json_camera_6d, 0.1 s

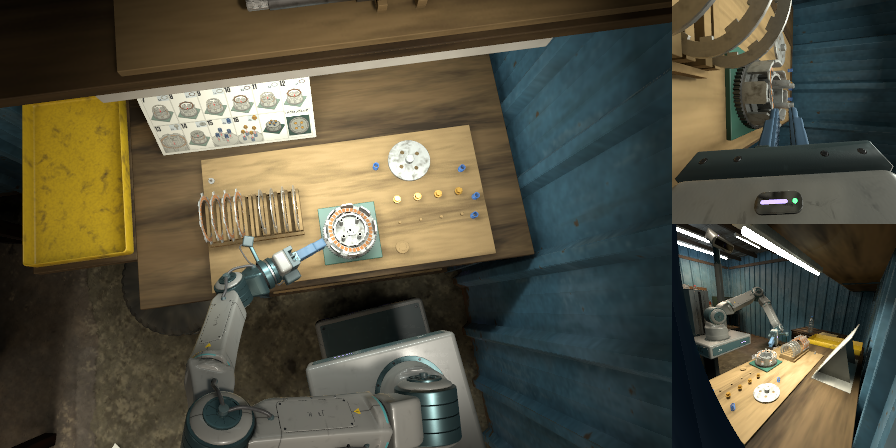R -40 51 1029, 83 -44 34, 22 -31 -93, 12. Base. Camera 1128, 0 -19 -98
{"arm": {"position": [-0.040, 0.051, 1.029], "rotation": [-0.514, -0.842, 0.161, 0.218, -0.310, -0.925], "gripper": 0.012}, "base": [0.000, 0.000, 0.000]}

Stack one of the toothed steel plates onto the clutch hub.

{"arm": {"position": [-0.039, 0.049, 1.027], "rotation": [-0.514, -0.843, 0.157, 0.350, -0.373, -0.859], "gripper": 0.016}, "base": [0.000, 0.000, -0.001]}
